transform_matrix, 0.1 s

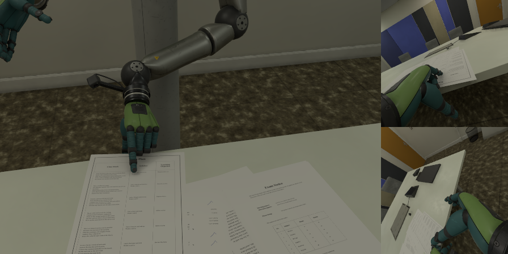R 501 -170 990, 66 68 -33, 54 -73 -42, 96, tips 15 -12 123, 21 106 124, 4 106 125, -13 107 122, -28 104 102. L 582 59 734, 50 -5 -86, -79 -44 -44, 72, tips 15 12 123, 15 -106 123, 6 -44 75, -10 -40 67, -21 -39 59. Camera 1224 287 1315, -80 -11 -59, -14 99 0
right matrix: 0.525 0.540 0.658 0.501 -0.096 -0.730 0.676 -0.170 0.846 -0.418 -0.331 0.990; gripper: 0.096; thumb: 0.015 -0.012 0.123; index: 0.021 0.106 0.124; middle: 0.004 0.106 0.125; ring: -0.013 0.107 0.122; little: -0.028 0.104 0.102
left matrix: 0.355 -0.788 0.503 0.582 -0.899 -0.435 -0.047 0.059 0.256 -0.436 -0.863 0.734; gripper: 0.072; thumb: 0.015 0.012 0.123; index: 0.015 -0.106 0.123; middle: 0.006 -0.044 0.075; ring: -0.010 -0.040 0.067; little: -0.021 -0.039 0.059

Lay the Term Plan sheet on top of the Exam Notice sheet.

right matrix: 0.525 0.540 0.658 0.501 -0.096 -0.731 0.676 -0.170 0.846 -0.418 -0.332 0.990
left matrix: 0.381 -0.780 0.496 0.550 -0.891 -0.453 -0.027 0.047 0.246 -0.431 -0.868 0.732; gripper: 0.071; index: 0.015 -0.107 0.123; ring: -0.010 -0.041 0.066; little: -0.022 -0.038 0.060
